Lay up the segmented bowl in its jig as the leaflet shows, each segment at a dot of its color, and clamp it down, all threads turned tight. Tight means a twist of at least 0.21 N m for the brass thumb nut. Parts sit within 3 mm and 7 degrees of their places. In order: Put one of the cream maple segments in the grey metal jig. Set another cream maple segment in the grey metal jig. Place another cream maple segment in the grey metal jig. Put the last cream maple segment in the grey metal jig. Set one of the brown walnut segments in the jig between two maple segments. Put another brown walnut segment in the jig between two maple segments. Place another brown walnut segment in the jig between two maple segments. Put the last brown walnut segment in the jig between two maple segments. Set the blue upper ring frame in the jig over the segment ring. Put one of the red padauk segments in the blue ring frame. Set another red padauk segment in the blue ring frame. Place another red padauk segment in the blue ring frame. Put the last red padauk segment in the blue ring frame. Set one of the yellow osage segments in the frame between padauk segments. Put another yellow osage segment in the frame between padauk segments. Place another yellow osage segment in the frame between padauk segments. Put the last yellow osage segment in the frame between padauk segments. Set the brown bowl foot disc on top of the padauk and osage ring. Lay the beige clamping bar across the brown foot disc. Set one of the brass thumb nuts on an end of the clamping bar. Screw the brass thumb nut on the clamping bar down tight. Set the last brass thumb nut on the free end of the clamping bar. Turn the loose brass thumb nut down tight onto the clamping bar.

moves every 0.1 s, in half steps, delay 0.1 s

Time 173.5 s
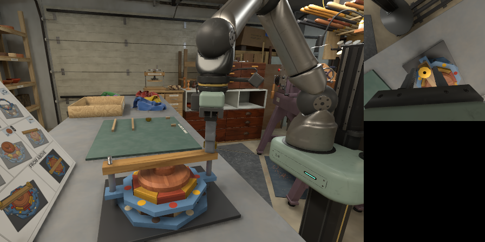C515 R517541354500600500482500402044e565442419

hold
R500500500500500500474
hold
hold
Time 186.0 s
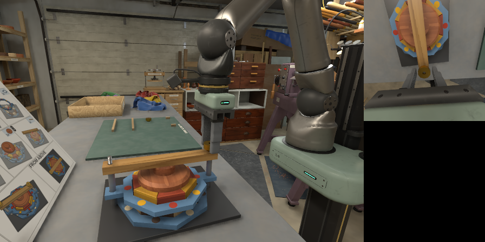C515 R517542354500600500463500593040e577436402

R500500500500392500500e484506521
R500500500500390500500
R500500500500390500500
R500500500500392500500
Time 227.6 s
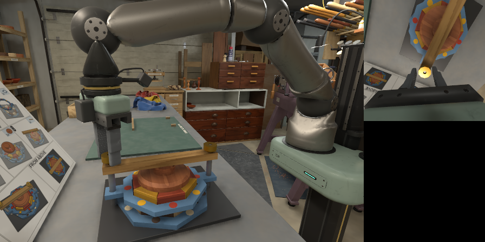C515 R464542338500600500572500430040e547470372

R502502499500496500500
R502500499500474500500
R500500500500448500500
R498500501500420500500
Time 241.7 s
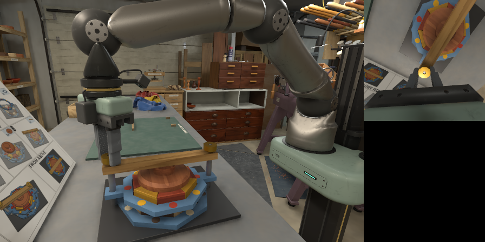C515 R465543337500600499575500434029e547470372

hold
R499500503500498500511
hold
hold
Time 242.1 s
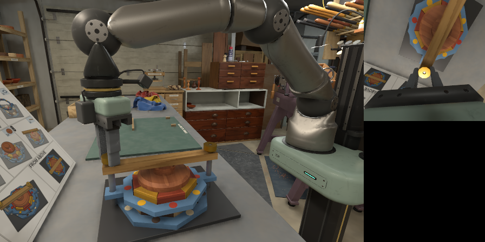C515 R464543337500600499572500430030e547470372

R502500499502500499500
R501500497502496499500
R499502498500474500500
R500502500500446500500
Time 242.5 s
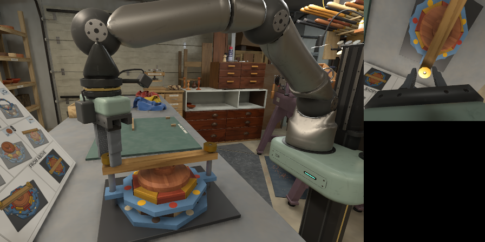C515 R464542338500600500573500431040e547471371

R501500502500420500500
R500500500500400500500
R500500500500390500500
R500500500500390500500
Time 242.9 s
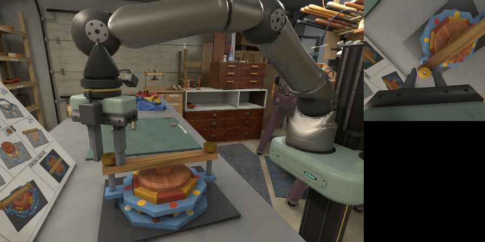C515 R464543338500600500598500482040e546470374

R500500500500390500500
R500500500500390500500e487500524
R500500500500390500500
R501500502499390498500
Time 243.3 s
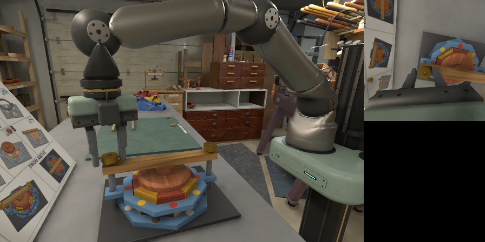C515 R464543338500600500579500562040e544470378

R500500500500390500500
R500500500500388500500
R500500500500390500500
R500500500500390500500
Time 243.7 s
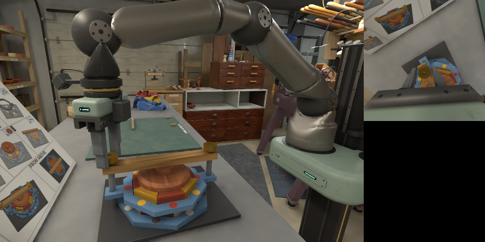C515 R464543338500600500505500600040e542470382

R500500500500390500500
R500500500500390500500
R498500501500390500500
R500500500500388500500
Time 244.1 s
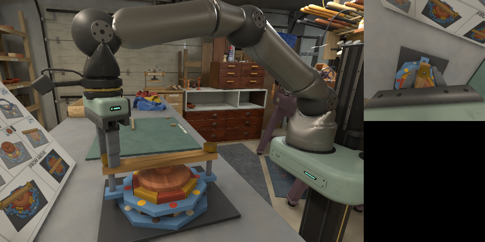C515 R464543338500600500429500570040e540471386

R500500500500390500500
R502500499500390500500
R500500500500390500500
R500502500500392500500e487510519
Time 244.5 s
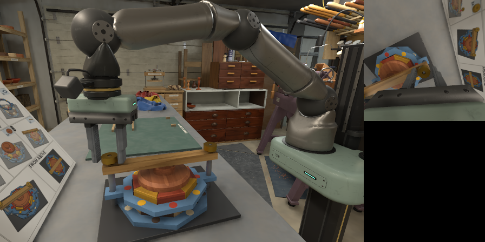C515 R464543338500600500400500493040e538473389

R500500500500410500500
R500500500500434500500
R500500500500464500500
hold
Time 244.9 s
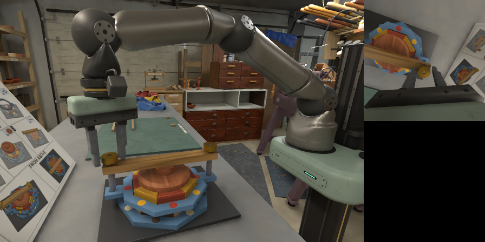C515 R464543338500600500427500432040e536474392

hold
hold
R500500500500500500478
hold
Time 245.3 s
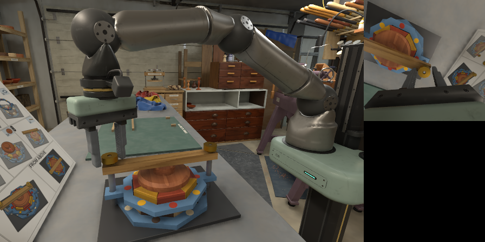C515 R464543338500600500430500428040e536474393

hold
hold
R500500500500514500500
R500500500500540500500
